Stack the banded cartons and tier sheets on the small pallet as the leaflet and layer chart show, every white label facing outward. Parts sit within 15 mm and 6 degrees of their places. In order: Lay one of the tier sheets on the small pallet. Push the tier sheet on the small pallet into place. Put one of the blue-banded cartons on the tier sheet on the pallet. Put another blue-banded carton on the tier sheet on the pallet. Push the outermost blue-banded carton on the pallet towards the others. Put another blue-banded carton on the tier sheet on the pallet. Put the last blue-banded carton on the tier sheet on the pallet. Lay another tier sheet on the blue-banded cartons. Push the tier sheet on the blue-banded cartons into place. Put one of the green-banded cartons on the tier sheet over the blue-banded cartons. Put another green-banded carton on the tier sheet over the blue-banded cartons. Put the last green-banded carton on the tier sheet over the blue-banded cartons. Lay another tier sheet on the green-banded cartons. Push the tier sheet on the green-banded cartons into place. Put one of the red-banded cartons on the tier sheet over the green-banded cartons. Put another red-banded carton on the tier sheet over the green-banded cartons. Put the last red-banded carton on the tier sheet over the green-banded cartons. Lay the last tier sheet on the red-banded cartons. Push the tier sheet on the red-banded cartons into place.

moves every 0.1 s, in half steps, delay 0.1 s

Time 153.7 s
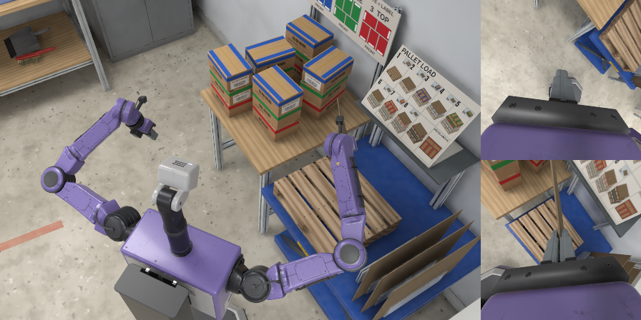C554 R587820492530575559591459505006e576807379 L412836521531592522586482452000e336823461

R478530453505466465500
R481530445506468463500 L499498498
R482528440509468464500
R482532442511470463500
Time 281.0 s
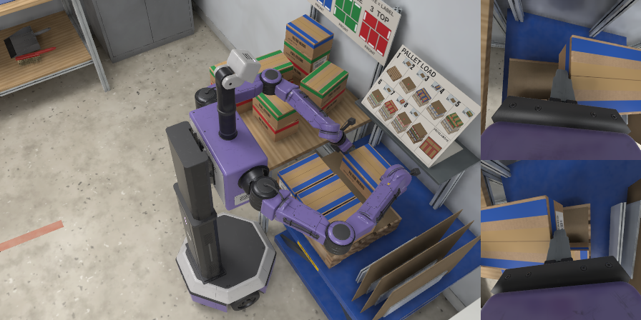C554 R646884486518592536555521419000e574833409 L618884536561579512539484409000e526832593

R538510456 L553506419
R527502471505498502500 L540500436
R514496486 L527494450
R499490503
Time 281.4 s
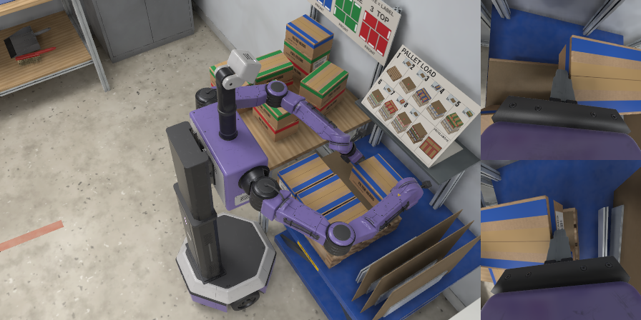C554 R655888475518592536555521419000e574834409 L627889525561579512538484409000e532836576

hold
R487484516
hold
L501482482497506493500
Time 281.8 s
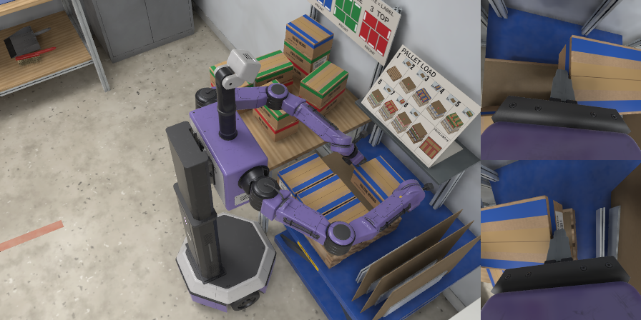C554 R655888475518592535555521419000e574834409 L627889524561578512538484409000e532837575

hold
R486492519 L499490483
R484502520 L498500484
R485526521505494502500e503520507 L498524484495502493500
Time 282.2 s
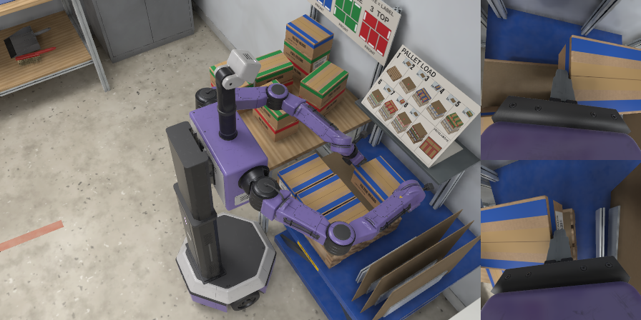C554 R655889474518592535554521419000e574834409 L627890524561578511538484409000e532837575

R485554521 L498552484
R487578521 L497576482
R484588520 L496588480
R481580517 L495580478
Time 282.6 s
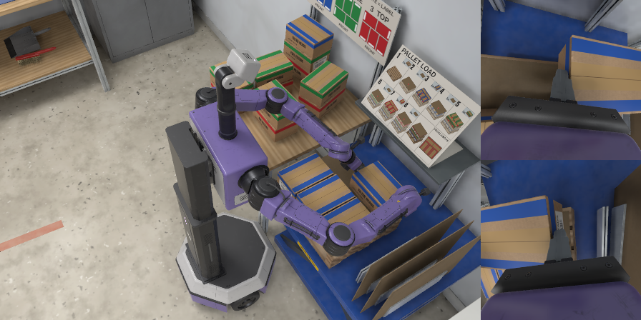C554 R655900475518592535555520419000e575837410 L627900524561578512539484409000e531841574

R478564516 L493562477
R476546514 L490544476
R476532514 L490530476
R478524514 L490522476
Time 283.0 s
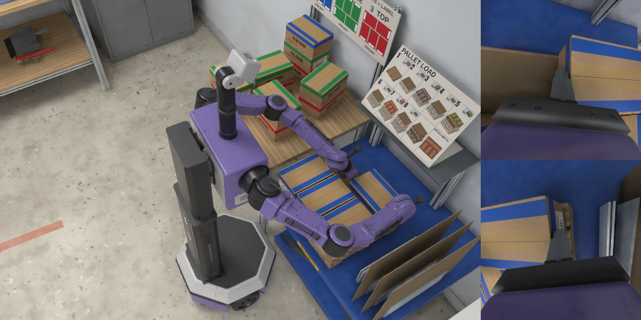C554 R654914474518592535555520419000e575842411 L626915524561578512539484409000e530850570

R481518517 L494516476
R484514518 L495510478
R486506519 L499504481
hold
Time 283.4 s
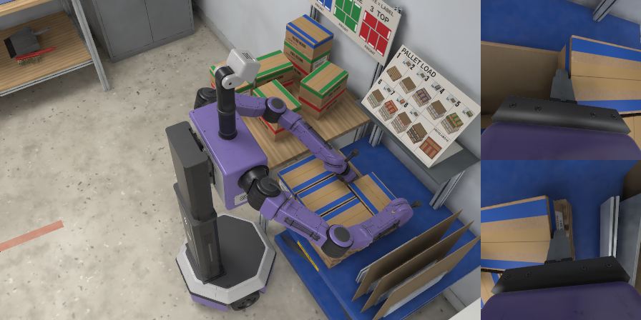C554 R653918473518592535555520419000e575843412 L625917523563577512538483409000e529852570

R485502521
hold
hold
R491502510 L494504490
R498500501 L490504496
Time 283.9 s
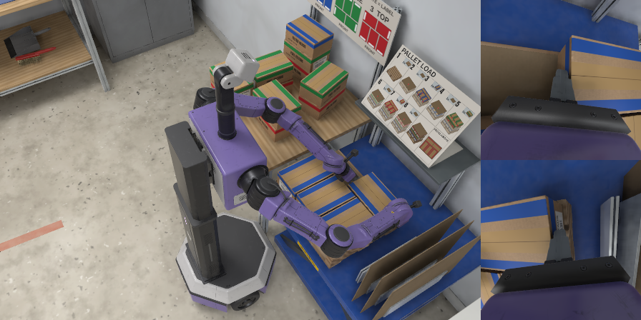C554 R653918473518592536555520419000e575843412 L625917523563576512538483409000e529852570

R499492498 L488494498
R500480496 L492480501
R501452493 L494450507
R503424492 L495424509
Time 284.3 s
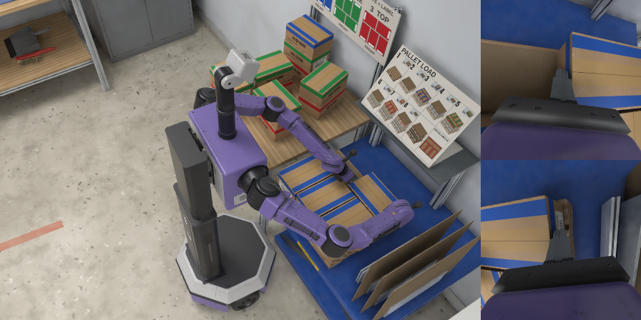C554 R653916473516591538556523420000e574843411 L624916523564577510536481409000e529851573

R503396492 L495398509e506452534
R502380495 L496380506
R501366497 L498366505
R500358500 L499358503
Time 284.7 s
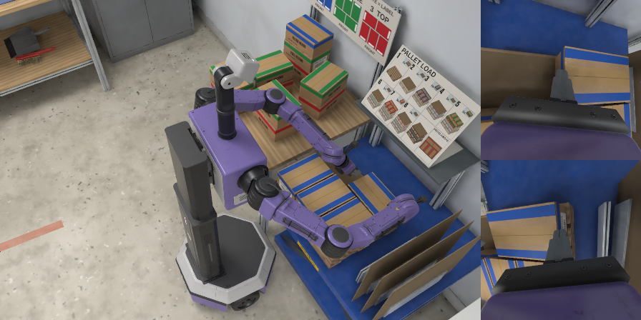C554 R654900472517591538556523421000e573837408 L623900524564576509536481409000e530842579

R499354498 L501354502
R500352500e502464499 L500352500
R500356504500500500500e506466508 L500356504
R498364516499500498500e508468514 L500364515
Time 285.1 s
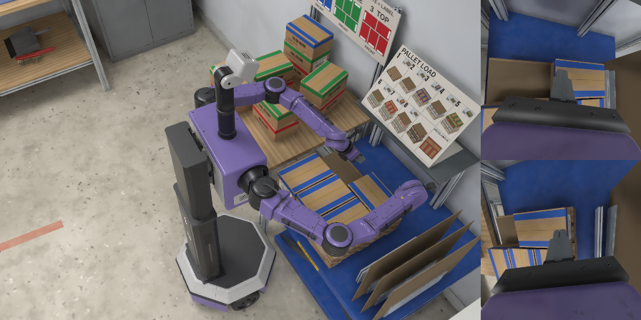C554 R654876471517591538556523421000e573830407 L623876524564577509536481409000e531829581

R496386538500502496500 L499386539500502500500
R492408564500504494500 L497410566
R490438595500506489500 L496440599500504500500
R486460618499506487500 L497462623500504500500
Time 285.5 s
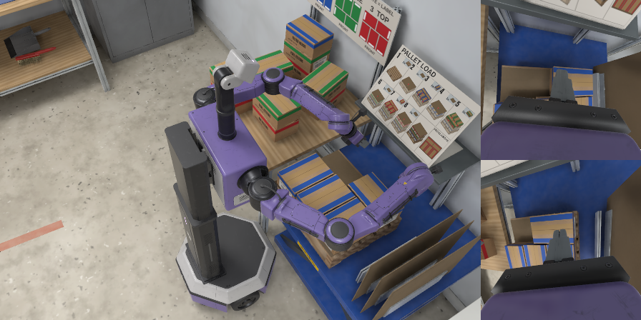C554 R653857478519590538556521420000e576826412 L623857531564576509535481408000e528821587

R486476634500508485500 L495476639500506500500
R484482639502508484500 L496482642
R485484630502508484500 L496486636500504500500
R485486615503508486500e525496559 L496488621500504500500
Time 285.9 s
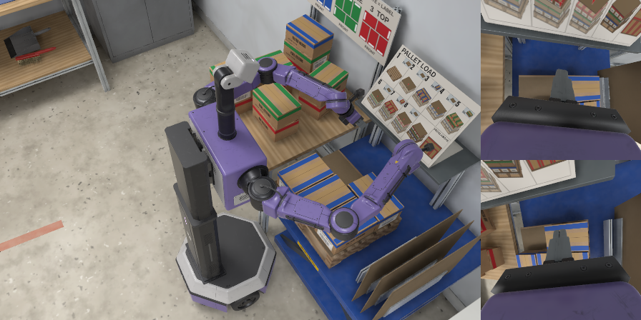C554 R651853500529589537554517417000e581824421 L622853553564576507533481407000e520821602

R489488587502506488500e522500552 L496490590
R492492560 L498492564
R496496532500502496500 L499496533
hold
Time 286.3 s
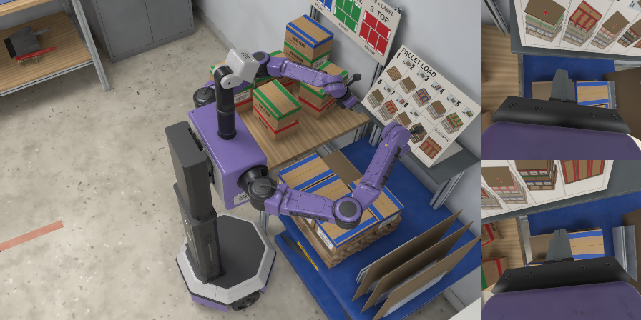C554 R650851514535587536552514416000e583824428 L622851569564576505531481407000e515821609

hold
hold
hold
B494500503
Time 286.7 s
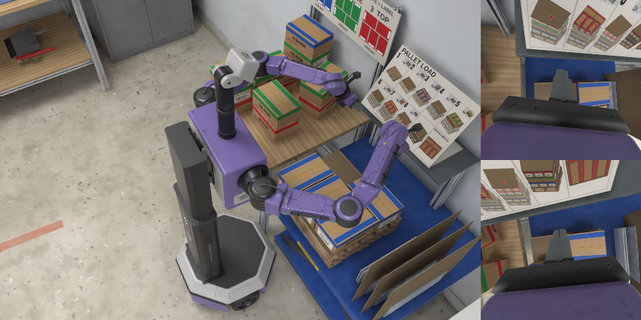C554 R650851515536586536552514416000e584824428 L622851569564576506531481407000e515822609

B484500507
B471500513
L492492497502502499500 B460499518
B450499523
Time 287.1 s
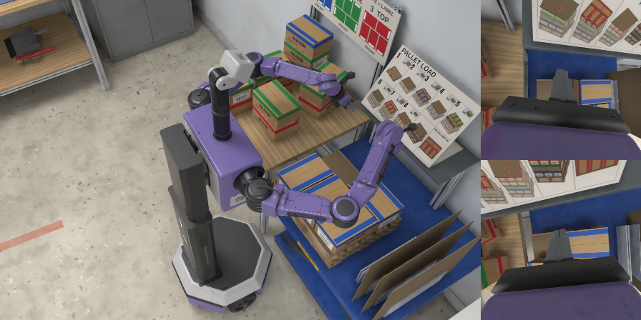C554 R640851516534586537555514417000e577824427 L611852570564577508534481408000e502821605

R496494500 L494494500 B442499527
R498498501 L496498502500500500500 B436498529
B432498533
B430498533
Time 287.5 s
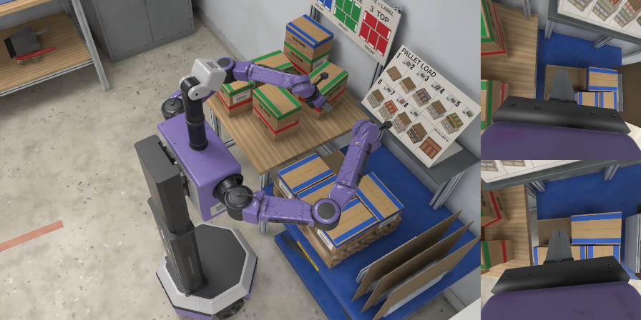C554 R616851519531586540562514422000e560824425 L581851570563577513541481411000e471821596

B430498532
B432498532
L502502499 B437498529
B444499526
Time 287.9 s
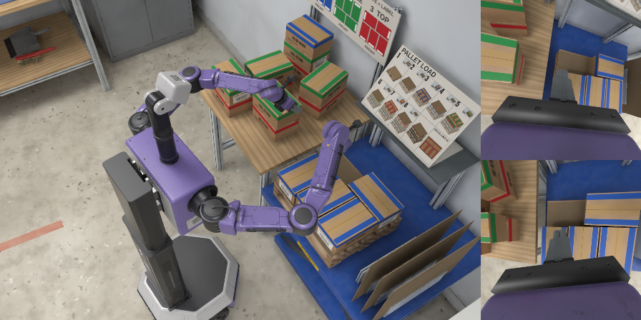C554 R588850518528586543568514428000e542824420 L550851566562576519549481415000e438821582

B454499522
B464499517
R504504500 L506502500 B475500512
R505504502 L505504502 B487500505
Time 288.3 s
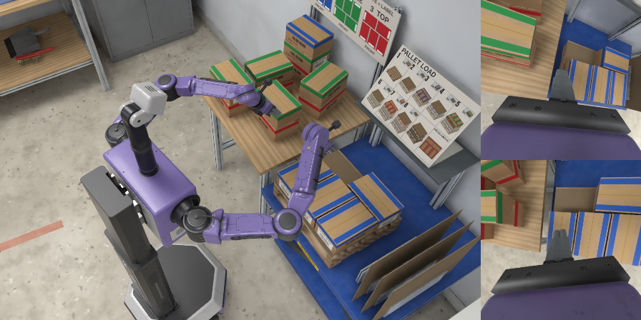C554 R573850517525586544572514432000e532824416 L532851562561576522554481418000e419821573

B497500505
B501500511
B501500521
L497500503 B500500531
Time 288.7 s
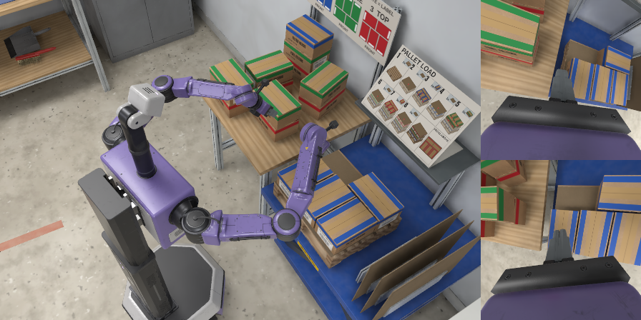C554 R572851521524586545574514434000e533824419 L530851565560577524556481419000e416821573

R494496502 L494496500 B500500540
B500500548
R499500503 L499500503 B500500555
B500500562
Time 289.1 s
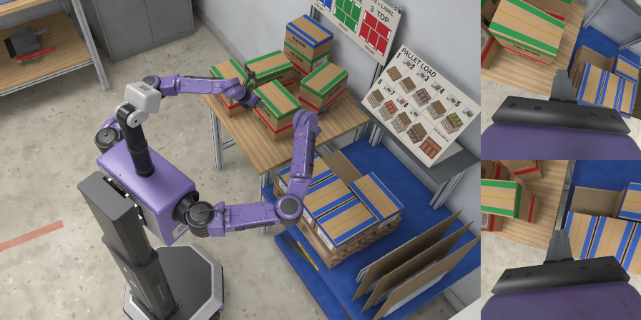C554 R562851542518586547582514444000e536824436 L514851580556577531566481427000e400821573

B500500569
R496498502 L496498500 B500500575
R496498502 L496498500 B500500579
B500500583
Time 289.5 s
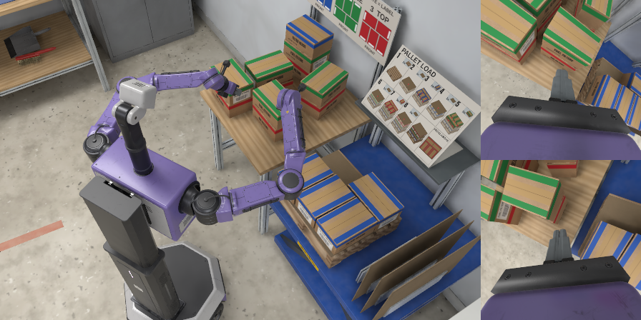C554 R540851572508586550591514462000e537824463 L485851600549577542579481442000e376821569

B500500585
B500500587
R497498499 B500500588
B500500588
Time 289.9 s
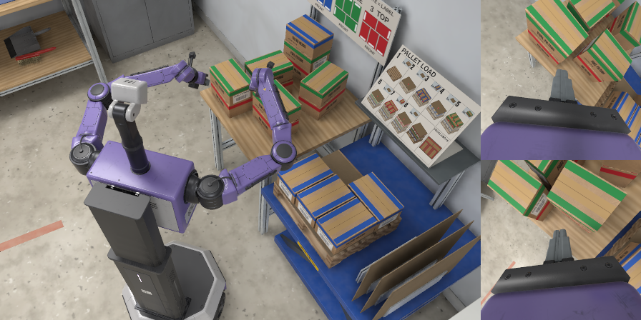C554 R507851601496586550598514485000e531824495 L447851615537577553591481463000e349821559

B500500585
B500500582
B500500579
B500500574
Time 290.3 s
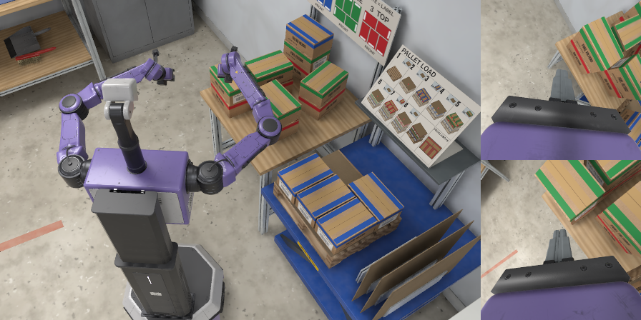C554 R474851619485586548599514506000e522824517 L413851620525577559597481483000e331821547

B500500568
B500500561
R502500499 B500500554
R504500498 B500500546
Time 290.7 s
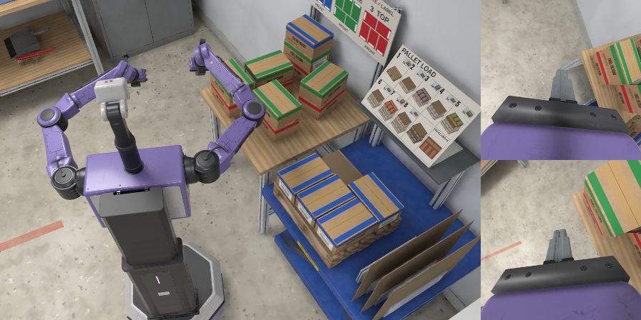C554 R439851630476586544596514526000e504824542 L379851618513577563598481503000e311821527

L503500501 B500500537
B500500528
R504500500 L504500500 B500500518
B501500508
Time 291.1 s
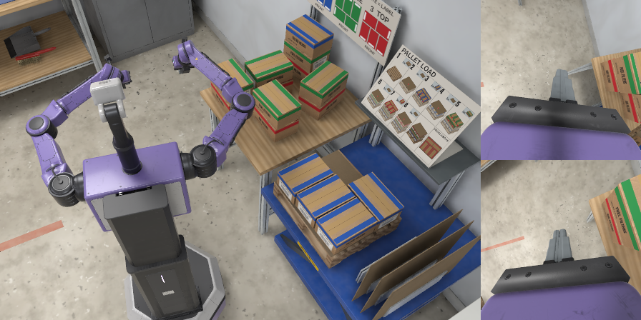C554 R424851632472586542593514534000e496824550 L365851615507577564598481511000e306821518

R504500500 L504500500 B504500498
B512500487
B522499476
R502502506 L502502506 B533499465
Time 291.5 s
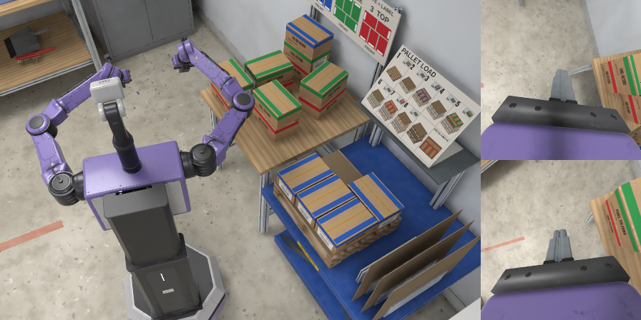C554 R429850634473586543594514531000e498824551 L369850620509576564598481508000e307821526

R505504507 B542498456
B551497447
L503502503 B558496438
B564496434
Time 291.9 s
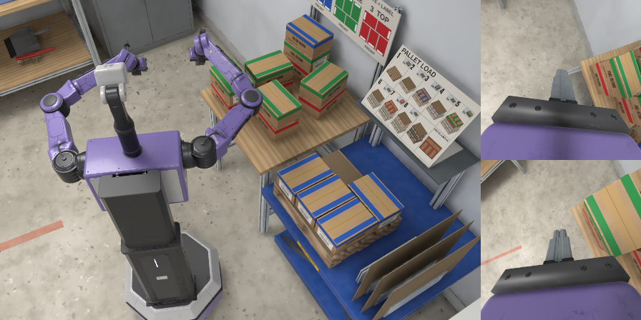C554 R452850649480586547598514517000e508824556 L391851643519576562598481494000e315821559

B569496430
R503502501 L503502501 B572495426
B573495422
B572495423
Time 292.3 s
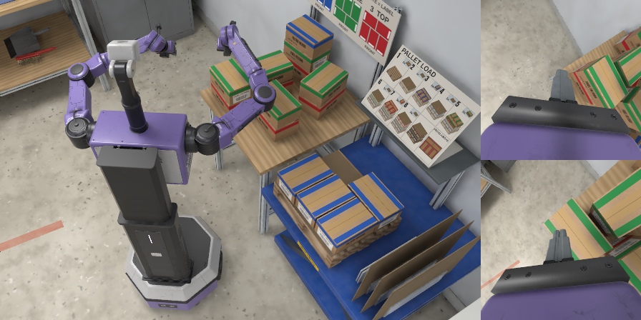C554 R487851664490586550599514496000e523824560 L426851671531577556595481474000e335821604

B571495426
B567495429
B562496435
B556496443
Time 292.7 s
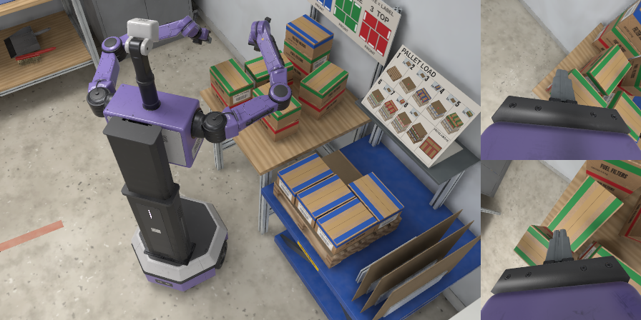C554 R524851670500586550596514476000e538824561 L466851690542577549587481455000e362821643

R497498497 B549497450
L497496497 B539498459
B529498471
R495496498 B519499481
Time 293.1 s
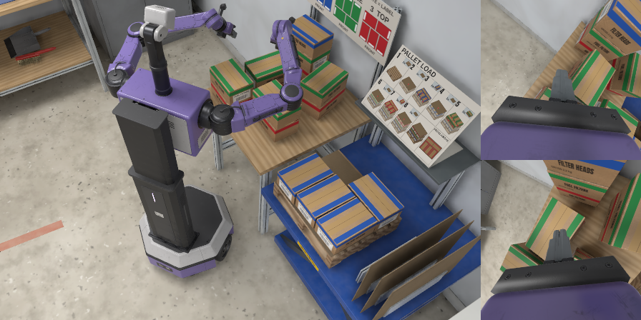C554 R547851670506586550592514464000e547824561 L492852697547577543581481444000e383821663

B509499492
R494496500 L493498499
Le498508501
hold
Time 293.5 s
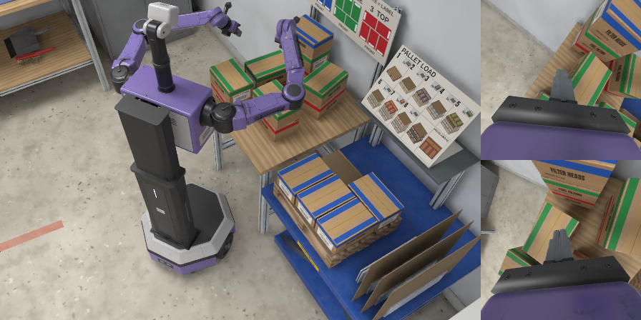C554 R548851671507586550592514464000e548824562 L493851698548576543580481444000e385821666

hold
hold
hold
hold
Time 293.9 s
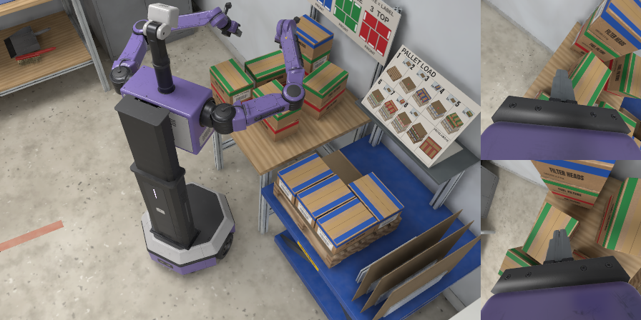C554 R549851671507586550592514463000e548824562 L494851698548577543580481443000e385822666

hold
hold
hold
B503500497
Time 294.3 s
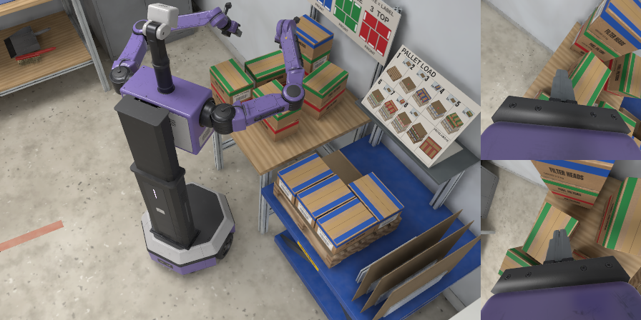C554 R549851671507586550592514463000e548824562 L494851698548577543580481443000e385822666

B512500488
B525499474
R507504501 L507504501 B539499463
B551498455
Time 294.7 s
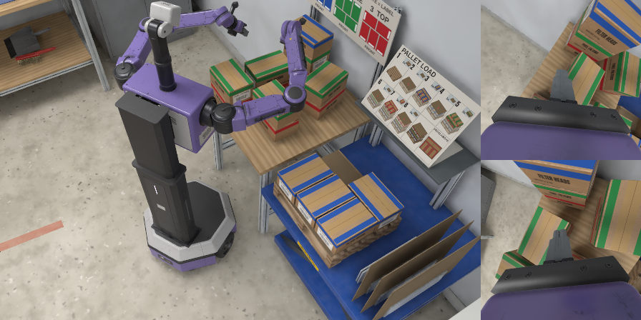C554 R562850667512586550589514456000e552824559 L509850698552576539575481437000e399822676

R506506504 B560498446
L503502503 B564497438
B564497436
B561497437
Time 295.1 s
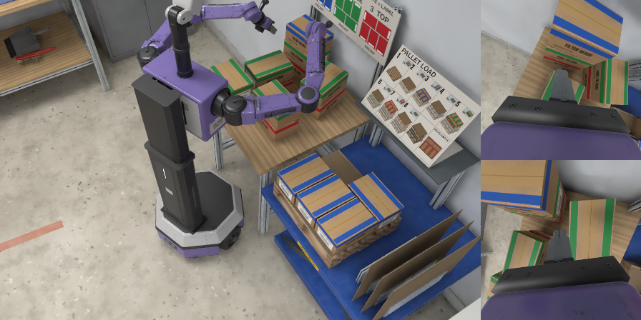C554 R594851662520586547580514441000e566824556 L548851702557577529563481425000e434822698

B554498445
B544499455
B531500468
B517500482
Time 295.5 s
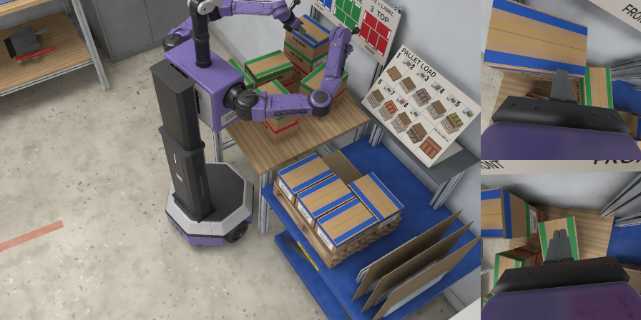C554 R618851653525586544571514431000e575824552 L578852699560577521553481417000e464822710

R493494499 L490494498
R492494501 L491494499
hold
hold
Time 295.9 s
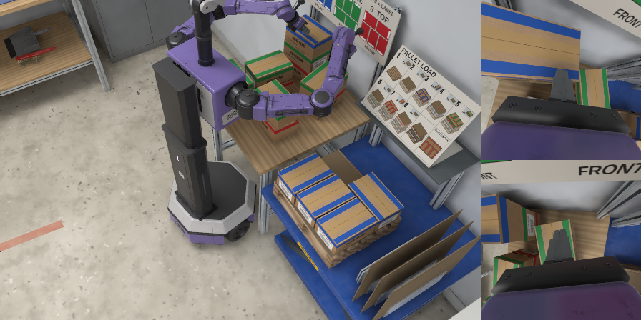C554 R618850653526586544571514431000e576824553 L578851699561576521552481417000e465822711

hold
hold
hold
R497498499
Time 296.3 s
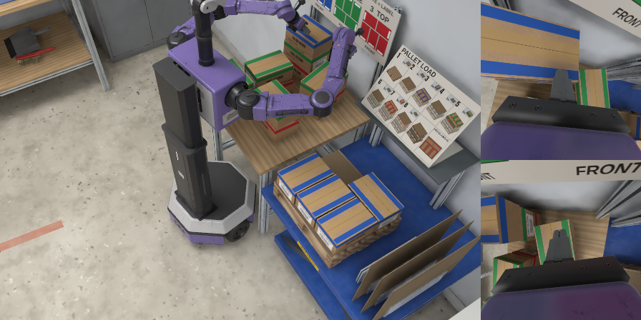C554 R619851652526586543571514431000e575824552 L579851698561577521552481417000e466822711

hold
hold
hold
hold
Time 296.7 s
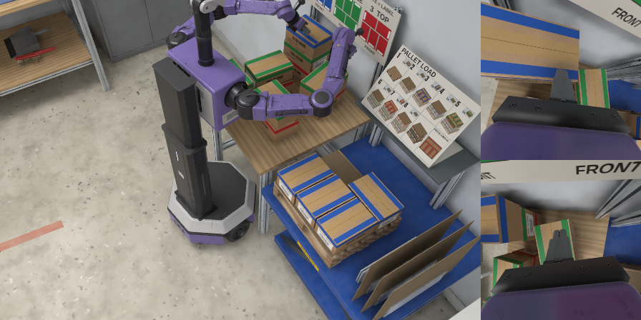C554 R619851652526586543571514430000e575824552 L579851698561577521552481417000e466822711

R496494510 L496494510
R492492527501502497500 L492490527
R484488556501504493500 L484488556500502500500
R477488585502506490500 L475488586500504500500
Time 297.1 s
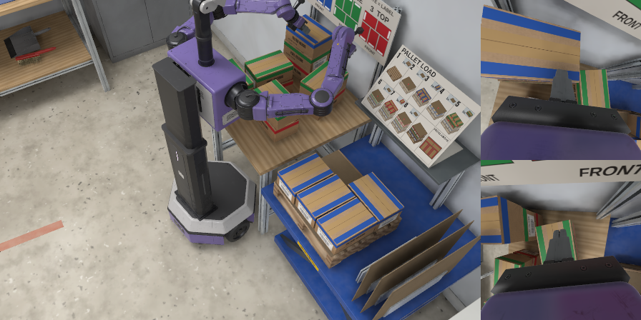C554 R618850656527586544570513430000e575823555 L578850702561577521552481417000e464822712

R472486614503508486500 L468488611500506500500
R468486630505510485500 L463486630
R466486638504510483500 L462486637500506500500
R466486638505510485500 L461486635
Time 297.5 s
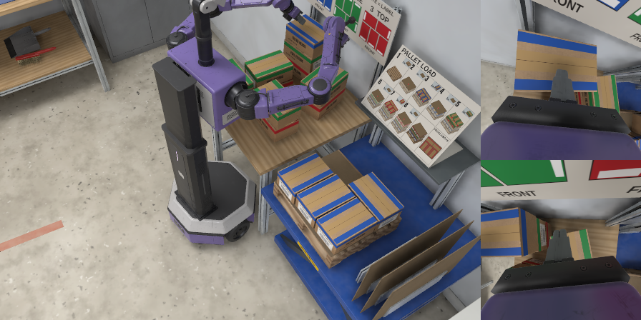C554 R613848675536583543567509427000e574821572 L572848722561577519549481415000e457823716

R471492623505508485500 L466494620500506500500
R475500601504508488500 L470502599
R483508568502506490500 L481510569
R491512541 L488510540
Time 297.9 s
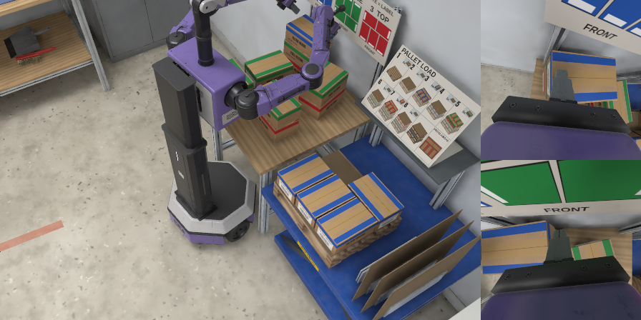C554 R609847694543580543565506424000e567819590 L567848740562577517547481414000e452824719

L496508517
R500504506
R501500502502500499500
hold
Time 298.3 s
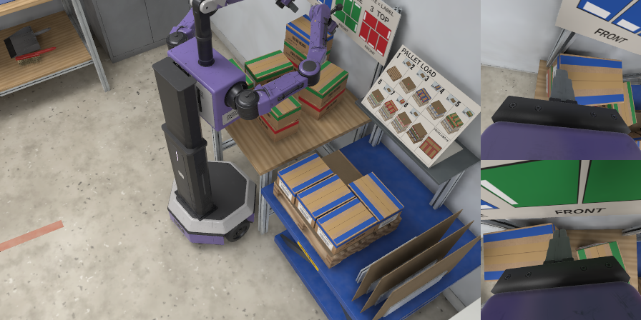C554 R609849696544579543564505423000e566820592 L567849742562577517547481414000e452824719

hold
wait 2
R497510499 L497510499
R495524498 L496524500
R493550499 L491550499
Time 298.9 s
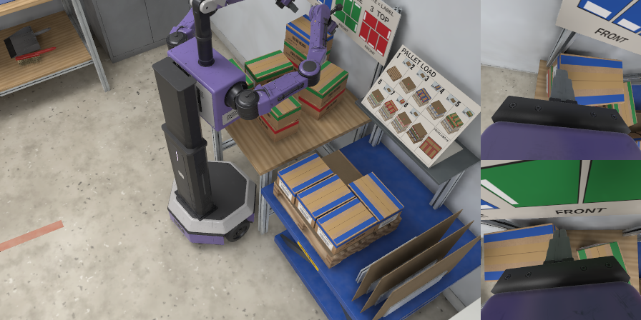C554 R608850696545579543564506423000e567820591 L567850742562577517547481414000e451825719

R492570501 L491568499499500498500
R493580503 L497578497
R492574506e504542498 L500574494
R494554507 L503554492e500532500
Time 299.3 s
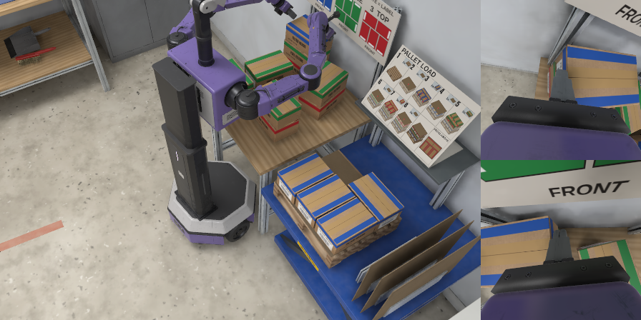C554 R607862696545579543564506423000e568826590 L566862742562576517547481414000e449830720

R492532508 L505532491
R488514514 L511514485
R484504518 L516504480
R485502517 L514500481
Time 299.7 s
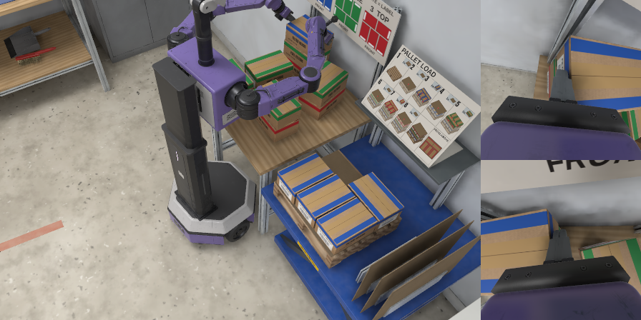C554 R606866698545579543564505423000e567829592 L566866741562576518548481414000e450833720

R488500514500498500500
R488500514
hold
hold
